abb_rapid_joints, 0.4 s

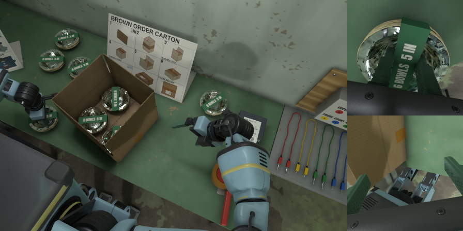R joints 124 74 -123 101 -45 70 12, 398 -333 255, -9 64 -76, -1 -76 -65, 110. L joints 93 61 -121 126 -115 70 20, 285 306 44, -8 11 -99, -79 -62 0, 31. Torso joints 502. Base. Camera 121 -407 1054, 37 17 -91, 41 -91 0
T_ROB_R: MoveAbsJ [124.2,74.2,-123.0,101.1,-44.6,70.0,11.6], vmax, fine, tool0;
T_ROB_R: g_MoveTo 110.0;
T_ROB_L: MoveAbsJ [93.3,60.9,-121.0,125.8,-115.1,70.0,19.9], vmax, fine, tool0;
T_ROB_L: g_MoveTo 31.0;
Set_torso [502.4];
Set_base [0.0,0.0,0.0];

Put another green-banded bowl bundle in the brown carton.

T_ROB_R: MoveAbsJ [124.0,74.1,-123.1,100.9,-44.5,70.0,11.5], vmax, fine, tool0;
T_ROB_L: MoveAbsJ [104.9,66.1,-117.9,133.9,-104.1,79.0,17.7], vmax, fine, tool0;
T_ROB_L: g_MoveTo 26.2;
Set_base [0.1,-0.1,0.0];
